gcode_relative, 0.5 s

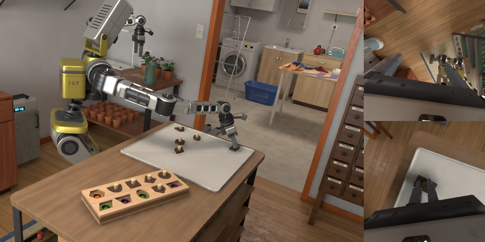R 662 -430 33, 45 -14 -88, -30 -95 0, 14. L 377 437 288, 0 0 -100, 0 -100 0, 110. Base. Camera -205 -1641 690, 39 84 -36, 92 -37 13

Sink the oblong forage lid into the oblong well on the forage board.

T1 G91 G1 X-25.5 Y-17.6 Z56.2 A-0.1 B-0.1 C-1.2 S0.3
